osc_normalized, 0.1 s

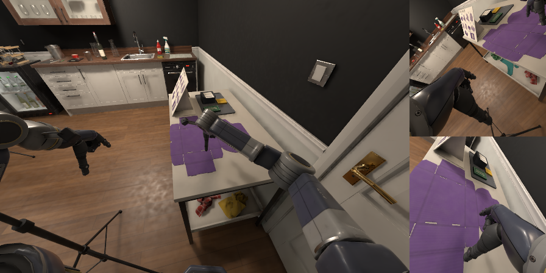R 648 10 112, 3 0 -100, 98 -19 3, 72, tips 15 -12 123, 15 106 124, 6 44 74, -10 40 67, -21 39 60. L 407 382 240, 0 0 -100, -100 0 0, 72, tips 15 12 123, 15 -106 124, 6 -43 74, -10 -40 66, -21 -39 60. Base. Head 3 40. Camera 119 6 591, 76 4 -65, 5 -100 0

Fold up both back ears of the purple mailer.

[-0.003, -0.020, -0.027, 0.001, 0.019, -0.015, -0.50, 0.000, 0.000, 0.000, 0.000, 0.000, 0.000, 0.000, 0.000, 0.000, 0.000, 0.000, 0.000, 0.000, 0.000, 0.000, 0.000, 0.000, 0.000, 0.000, 0.000, 0.000, -0.50, 0.000, 0.000, 0.000, 0.000, 0.000, 0.000, 0.000, 0.000, 0.000, 0.000, 0.000, 0.000, 0.000, 0.000, 0.000, 0.000, 0.000, 0.000, 0.000, 0.000]
